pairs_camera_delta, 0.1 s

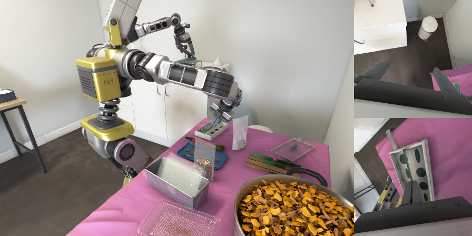R 189 36 1045, -30 70 65, 70 62 -35, 2. L 67 -436 1335, 36 72 59, 57 33 -75, 110. Base. Camera 520, -4 -91 -42

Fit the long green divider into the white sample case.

R: position x=+2 y=+4 z=+0 rotation rx=+0.0 ry=+0.2 rz=-0.2 grip=-2 | L: position x=+0 y=+0 z=+0 | base forward=+0 left=+0 turn_left=+0.0
